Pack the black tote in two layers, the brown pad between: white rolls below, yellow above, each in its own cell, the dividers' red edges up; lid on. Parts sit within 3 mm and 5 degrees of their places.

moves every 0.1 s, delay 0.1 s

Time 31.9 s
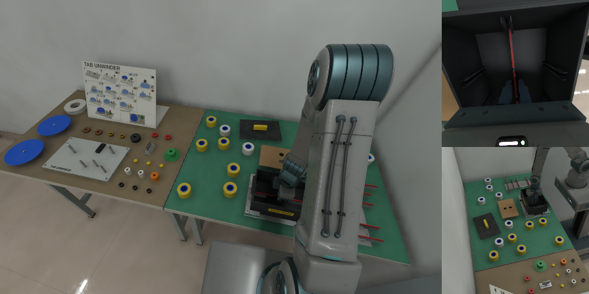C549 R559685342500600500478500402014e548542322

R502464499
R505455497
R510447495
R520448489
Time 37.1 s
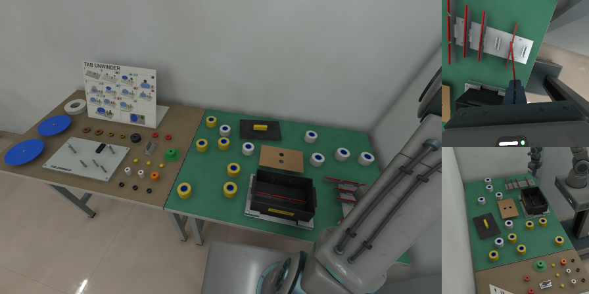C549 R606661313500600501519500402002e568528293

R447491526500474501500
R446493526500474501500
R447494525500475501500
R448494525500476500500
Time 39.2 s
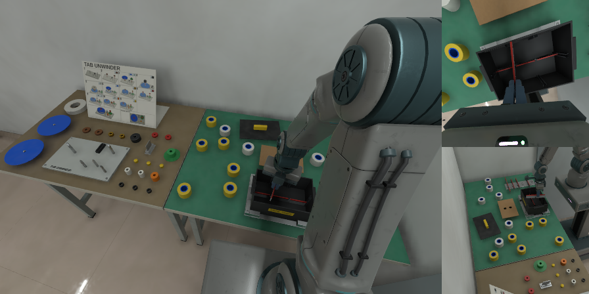C549 R549661340500600500591500459002e543526297

R500511499500499501500
R501507500500494500500
R502503500500489500500
R502501500500487500500
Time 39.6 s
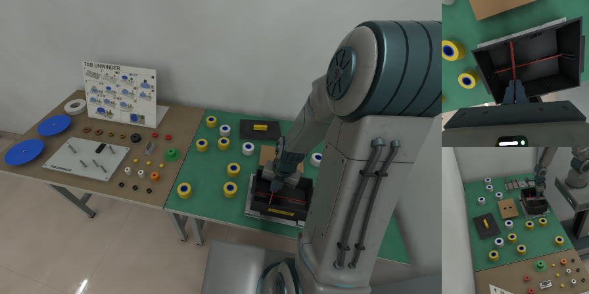C549 R549665340500600500593500462002e544528301

R502501499500488500500
R501502500500493500500
R500504500
R500507500
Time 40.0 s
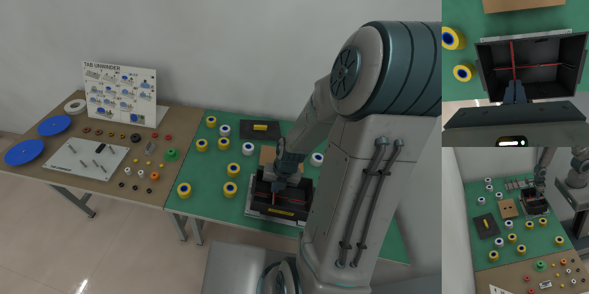C549 R549666340500600500597500478002e545528302

R500512500
R500518499
R500523499
R500525500
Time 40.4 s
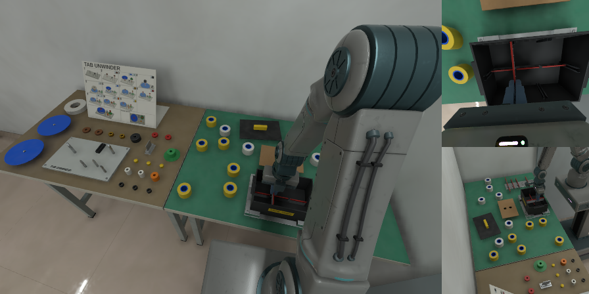C549 R549671340500600499597500478002e546531307

R500524500
R500522500
R500520500
R500515500501499500500
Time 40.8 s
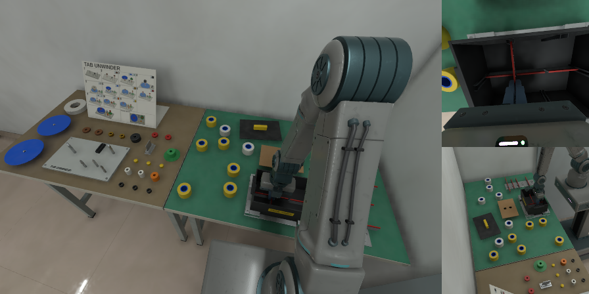C549 R549682340500600499597500477002e547538317

R500510500
R500504499500500500500
R500501500
hold
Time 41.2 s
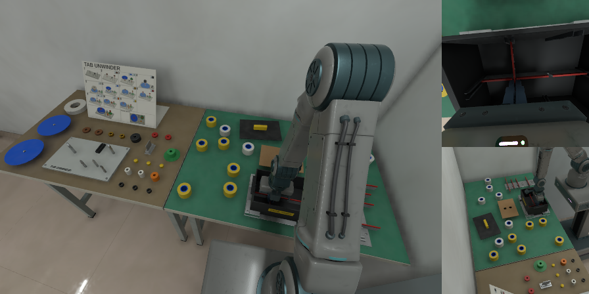C549 R549686340500600500598500478002e548542322

hold
R500501500500500500512
hold
hold
hold
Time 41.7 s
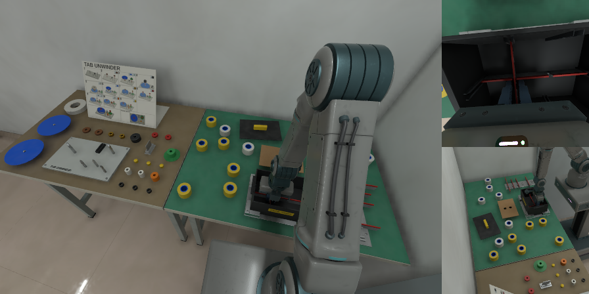C549 R549687340500600500598500478014e548542322

R500494500500501500500
R500484500500503500500
R501472499500507500516
R502461499500513500500
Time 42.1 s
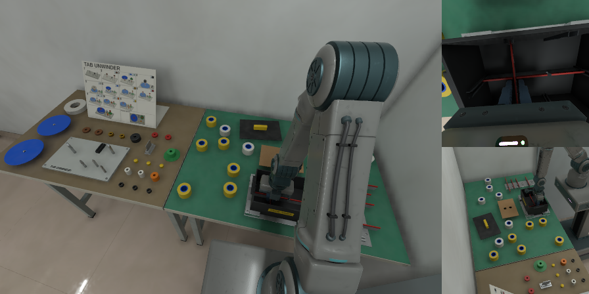C549 R549684340500600500597500476014e547539319

R507452498500519500500
R513445496500524500500
R524448493500527500500
R539458489499528500500
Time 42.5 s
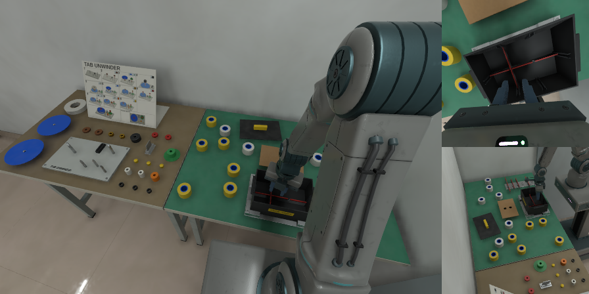C549 R552664339500600500587500451030e544527299

R551477485499528500500
R558498483499528500500
R560513482499528500500
R560520483500528500500
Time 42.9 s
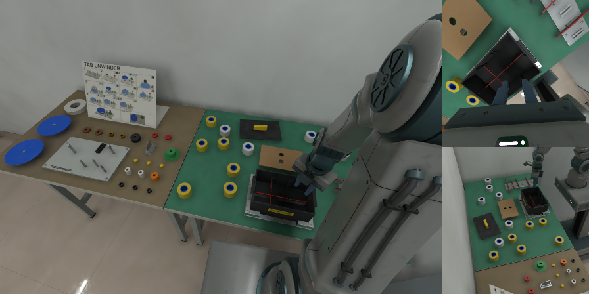C549 R572653333499600500560500420030e548523288

R559522483500528499500
R558522482500527499500
R555521483500526499500
R550521485500524499500
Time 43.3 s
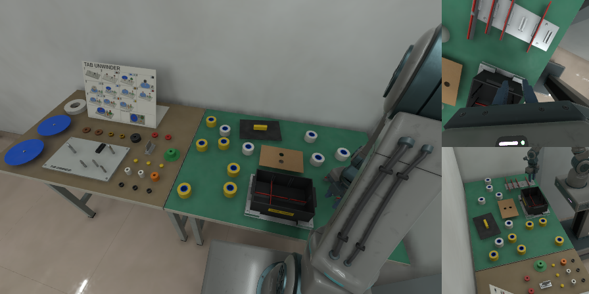C549 R597662325499600500522500402030e561528298

R543520487500521499500
R536519489500518500500
R528517491500514500500
R521516493500511500500
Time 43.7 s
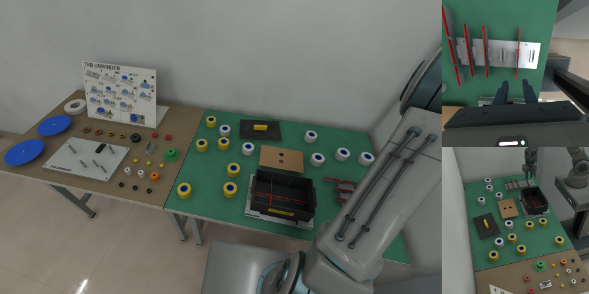C549 R616671319500600500489500401030e575536304

R514514496500507499500
R508512498500504499500
R503508499
hold
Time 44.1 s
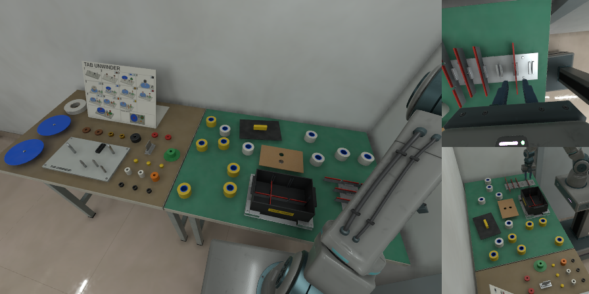C549 R623677317500600500477500403030e582541307

hold
hold
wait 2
R499506499
R498511499
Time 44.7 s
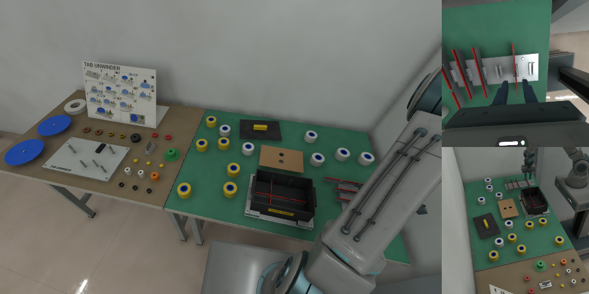C549 R623678317500600500477500403030e583542307

R499514499
R500514500
R500513500
R500511500
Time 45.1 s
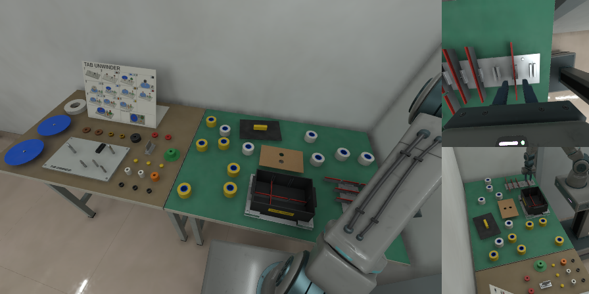C549 R623683317500600500477500403030e586545309

R500508500
R500505500
hold
hold
